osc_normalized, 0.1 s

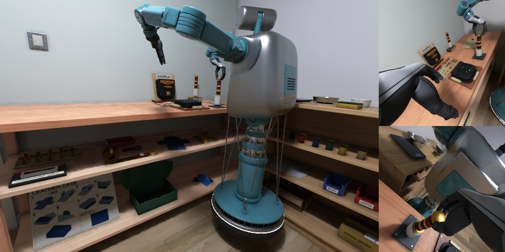R 381 -78 1039, 1 0 -100, -99 12 -1, 25, tips 15 27 124, 24 66 125, 6 67 125. L 356 450 1103, -19 -28 -94, -82 58 0, 81, tips 15 1 124, 21 -95 126, 5 -95 125. Base. Camera -459 1005 996, 70 -67 -24, -68 -73 5

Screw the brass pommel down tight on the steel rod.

[0.001, 0.002, 0.000, 0.005, -0.002, -0.305, 0.79, 0.000, 0.011, -0.010, 0.000, 0.000, 0.000, 0.001, -0.009, -0.003, 0.000, 0.000, 0.000, 0.000, 0.000, 0.000, -0.68, 0.000, 0.000, 0.000, 0.000, 0.000, 0.000, 0.000, 0.000, 0.000, 0.000, 0.000, 0.000]
